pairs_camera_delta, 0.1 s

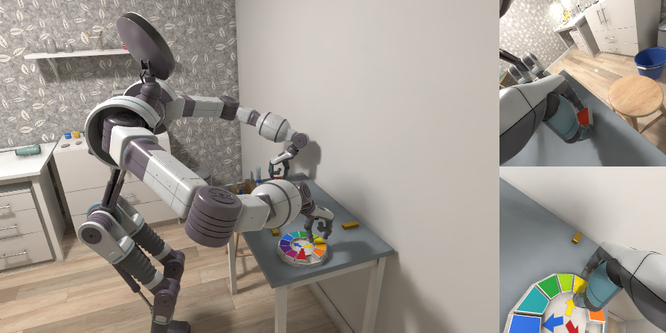R 271 276 1288, 3 91 40, 94 -16 29, 27, tips 22 25 153, 22 89 155, 9 56 79. L 161 60 1843, 3 92 40, 100 -3 1, 22, tips 21 -28 153, 22 -87 155, 9 -54 93. Base. Camera 828, -3 -92 -40

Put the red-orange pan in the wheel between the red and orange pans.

R: position x=-7 y=-25 z=-20 rotation rx=-0.1 ry=+0.0 rz=+0.1 grip=+14 thumb thumb_x=-1 thumb_y=-11 thumb_z=+0 index index_x=-1 index_y=+12 index_z=+0 middle middle_x=+0 middle_y=-1 middle_z=+7 | L: position x=+0 y=+0 z=+0 grip=-14 thumb thumb_x=+1 thumb_y=-6 thumb_z=-2 index index_x=+2 index_y=+9 index_z=-2 middle middle_x=+0 middle_y=+0 middle_z=-2 | base forward=+0 left=+0 turn_left=+0.0
